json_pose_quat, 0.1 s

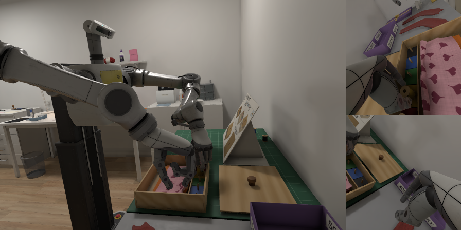R 517 -517 173, 0 0 -100, 94 34 0, 10, tips 16 32 134, 17 69 135, 7 47 80, -11 43 71. L 540 -185 53, -3 1 -100, -45 89 2, 16, tips 15 -28 134, 16 -73 135, 7 -47 72, -11 -44 66. Base. Camera 615 -955 430, -21 96 -21, 98 20 -8
{"right": {"position": [0.517, -0.517, 0.173], "rotation": [0.000, -0.573, -0.819, 0.001], "gripper": 0.010, "thumb": [0.016, 0.032, 0.134], "index": [0.017, 0.069, 0.135], "middle": [0.007, 0.047, 0.080], "ring": [-0.011, 0.043, 0.071]}, "left": {"position": [0.540, -0.185, 0.053], "rotation": [0.016, 0.233, -0.972, -0.008], "gripper": 0.016, "thumb": [0.015, -0.028, 0.134], "index": [0.016, -0.073, 0.135], "middle": [0.007, -0.047, 0.072], "ring": [-0.011, -0.044, 0.066]}, "base": [0.000, 0.000, 0.000]}

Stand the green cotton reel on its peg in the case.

{"left": {"position": [0.539, -0.186, 0.063], "gripper": 0.017, "index": [0.016, -0.074, 0.135], "middle": [0.007, -0.047, 0.077], "ring": [-0.011, -0.044, 0.071]}}
